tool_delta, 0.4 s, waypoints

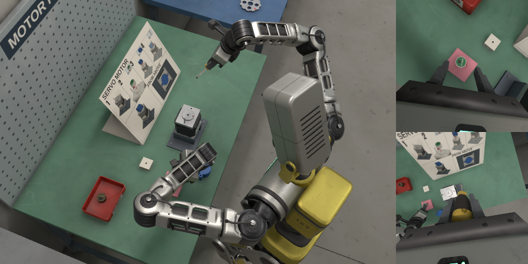R 89 1042 869, -36 91 21, 44 -3 90, 33. L -34 1351 569, -50 87 -4, -8 0 100, 60. Base. Camera 1442, 3 87 49, 100 -4 0

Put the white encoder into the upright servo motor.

R500500500500500500490 L491499539500500501492 B500500500
